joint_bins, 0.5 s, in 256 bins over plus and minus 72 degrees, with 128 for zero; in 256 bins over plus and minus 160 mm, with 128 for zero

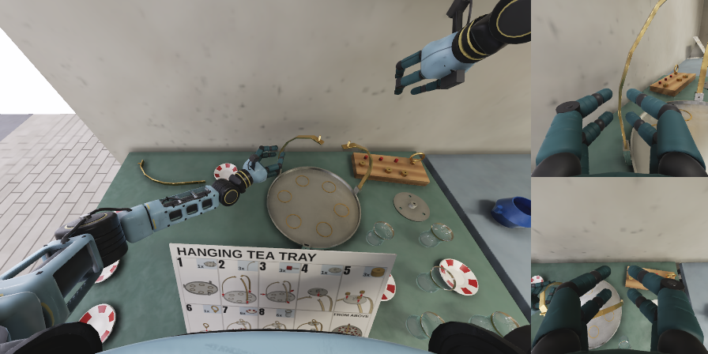R joints 117 68 -96 103 81 -73 126, 581 -333 409, 64 0 -76, 0 -100 -1, 22, tips 19 -19 131, 19 19 131, -19 19 131, -19 -19 131. L joints 47 26 -81 76 73 20 62, 605 -41 143, 69 -73 0, -72 -68 -18, 17, tips 19 17 131, 19 -17 131, -19 -17 131, -19 17 131. Torso joints 682. Base. Head 0 52. Camera 129 -2 635, 61 0 -79, 0 -100 0

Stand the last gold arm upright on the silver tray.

128 128 128 128 128 128 128 49 128 128 128 128 128 128 128 128 128 128 128 128 122 147 148 154 142 101 99 40 128 128 128 128 128 128 128 128 128 128 128 128 128 128 128 128 128 128
